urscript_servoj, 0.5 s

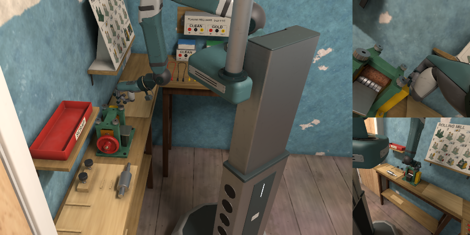R joints -43 66 124 -70 0, 406 341 171, 28 27 -92, 68 62 39, 0, tips 21 44 80, 18 47 124, 6 43 75. Torso joints 936. Base. Camera -623 808 890, 65 -49 -58, -59 -81 2
servoj([-0.7455, 1.1469, 2.1689, -1.2205, 0.0048])
rq_move(255)
set_thumb([0.021, 0.044, 0.080])
set_index([0.018, 0.047, 0.124])
set_middle([0.006, 0.043, 0.075])
set_torso([0.936])
set_base([0.000, 0.000, 0.0000])

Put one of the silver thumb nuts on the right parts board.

servoj([-0.7579, 1.0314, 2.2192, -1.0745, 0.0011])
set_thumb([0.021, 0.045, 0.080])
set_index([0.018, 0.047, 0.125])
set_base([0.000, 0.000, 0.0002])
